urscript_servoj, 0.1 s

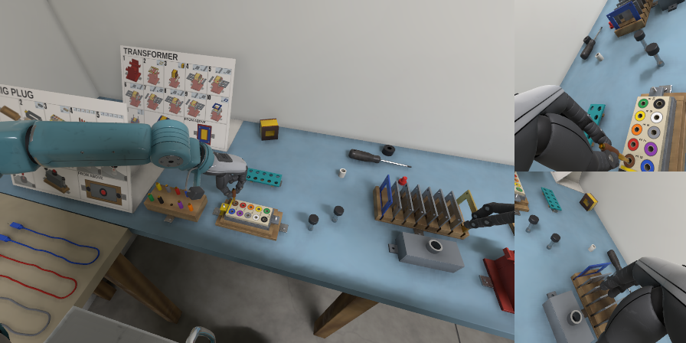R joints 60 93 -64 129 79 -46 10, 384 -335 194, 0 -1 -100, 87 50 0, 96, tips 15 -12 123, 21 106 124, 4 106 125. L joints 77 56 -94 115 56 -44 29, 454 172 102, 0 0 -100, -76 65 0, 0, tips 15 -35 125, 16 -57 126, 6 -44 66. Torso joints 382. Base. Head 15 48. Camera 121 20 577, 65 17 -74, 26 -97 0
servoj([1.0467, 1.6176, -1.1142, 2.2576, 1.3874, -0.8062, 0.1758]) # right
rq_move(0) # right
set_thumb([0.015, -0.012, 0.123]) # right
set_index([0.021, 0.106, 0.124]) # right
set_middle([0.004, 0.106, 0.125]) # right
servoj([1.3474, 0.9778, -1.6377, 2.0050, 0.9806, -0.7710, 0.5128]) # left
rq_move(255) # left
set_thumb([0.015, -0.035, 0.125]) # left
set_index([0.016, -0.057, 0.126]) # left
set_middle([0.006, -0.044, 0.066]) # left
set_torso([0.382])
set_base([0.000, 0.000, 0.0000])
set_head([0.2630, 0.8377])

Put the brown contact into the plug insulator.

servoj([1.3446, 0.9752, -1.6379, 2.0008, 0.9779, -0.7688, 0.5126]) # left
rq_move(254) # left
set_thumb([0.015, -0.043, 0.123]) # left
set_index([0.017, -0.049, 0.124]) # left
set_base([0.000, 0.000, -0.0001])
